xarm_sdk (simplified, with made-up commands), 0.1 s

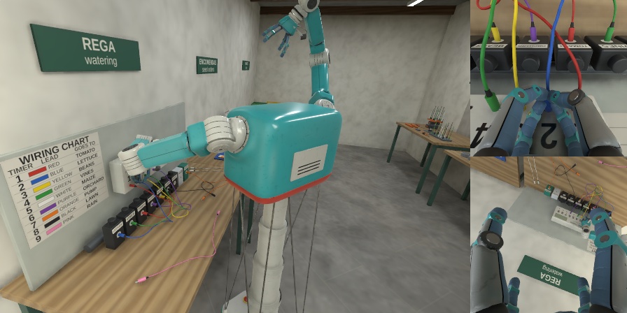R 288 -182 875, 57 28 -77, -26 95 15, 126, tips 0 -73 123, 72 0 123, 0 72 123, -72 0 123. L 550 404 211, 16 12 -98, -98 12 -15, 6, tips 0 5 121, 9 0 121, 0 -14 124, -13 0 124. Base. Camera -561 677 777, 73 -58 -36, -60 -80 5
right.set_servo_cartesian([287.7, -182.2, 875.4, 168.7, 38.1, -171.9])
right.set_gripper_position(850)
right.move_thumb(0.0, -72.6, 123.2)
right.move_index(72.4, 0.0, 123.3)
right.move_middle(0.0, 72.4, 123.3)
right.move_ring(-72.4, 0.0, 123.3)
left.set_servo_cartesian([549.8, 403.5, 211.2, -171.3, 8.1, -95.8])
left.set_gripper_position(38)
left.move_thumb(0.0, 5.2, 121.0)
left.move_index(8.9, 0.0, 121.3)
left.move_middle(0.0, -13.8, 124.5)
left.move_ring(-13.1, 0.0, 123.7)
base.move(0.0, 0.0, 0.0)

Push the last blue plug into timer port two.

right.set_servo_cartesian([287.3, -182.7, 875.4, 168.7, 38.1, -171.9])
left.set_servo_cartesian([548.5, 402.7, 211.2, -171.4, 8.0, -95.9])
left.set_gripper_position(105)
left.move_thumb(0.0, 21.3, 121.9)
left.move_index(20.9, 0.0, 120.8)
left.move_middle(0.0, -20.3, 120.4)
left.move_ring(-20.6, 0.0, 120.7)
